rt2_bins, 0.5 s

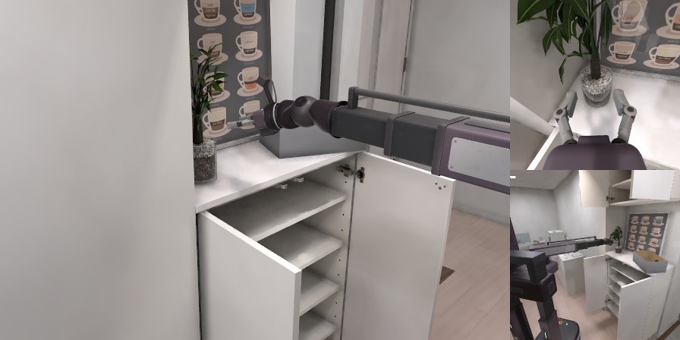R 680 -593 175, 86 -44 -26, -46 -89 0, 52. Camera 634 598 483, 0 -94 -34, -100 0 1

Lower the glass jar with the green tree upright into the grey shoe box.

0 128 128 95 128 128 128 65
